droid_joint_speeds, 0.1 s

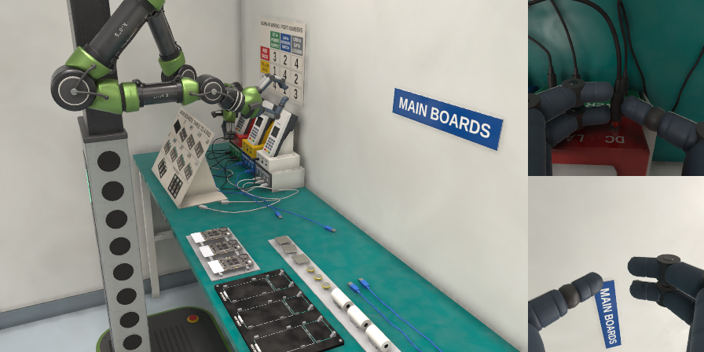R joints 1 -51 142 -2 -30 2, 389 -230 1263, 98 -4 19, -19 1 98, 21, tips 0 -20 129, 12 18 131, -12 19 131. L joints 29 15 62 -41 -66 -110, 452 514 894, -14 0 -99, 3 100 -1, 6, tips 0 13 129, 12 -11 130, -12 -11 131. Torso joints 843. Base. Camera -221 -1462 1557, 37 85 -38, 92 -40 0

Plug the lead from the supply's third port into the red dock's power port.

[-0.01, 0.01, 0.00, -0.01, -0.01, 0.01, 0.83, 0.000, 0.000, 0.000, 0.000, 0.000, 0.000, 0.000, 0.000, 0.000, -0.01, 0.02, -0.03, 0.00, 0.00, 0.01, 1.00, 0.000, 0.000, 0.000, 0.000, 0.000, 0.000, 0.000, 0.000, 0.000, 0.000, 0.000, 0.000, 0.00]
